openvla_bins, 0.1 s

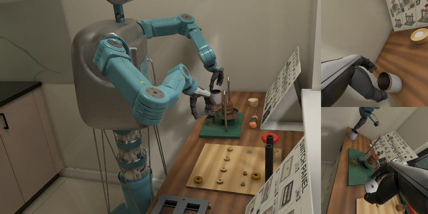R 170 27 1284, 12 91 39, 85 -30 43, 43, tips 15 17 124, 24 74 125, 7 76 125. L 291 -112 1674, -4 86 50, -60 38 -71, 70, tips 15 -4 124, 24 -89 126, 6 -90 125. Base. Camera 680, -12 -91 -39

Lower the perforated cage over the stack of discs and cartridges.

137 118 140 128 128 128 75 128 128 128 128 128 128 128 128 128 128 128 128 128 128 128 185 128 128 128 128 128 128 128 128 128 128 128 128
